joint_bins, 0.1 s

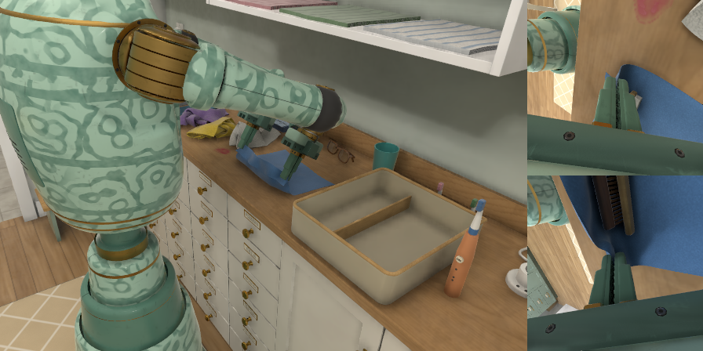R joints 75 16 -94 62 -118 116 -82, 430 -109 53, -53 1 -85, 85 0 -53, 2. L joints 76 15 -96 62 141 -115 -6, 431 108 57, -53 -1 -85, 85 0 -53, 2. Torso joints 384. Base. Camera -200 -851 600, 52 70 -49, 81 -58 3

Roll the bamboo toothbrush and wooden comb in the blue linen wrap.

128 124 126 117 130 130 120 3 127 123 128 116 132 123 124 0 128 128 128 128
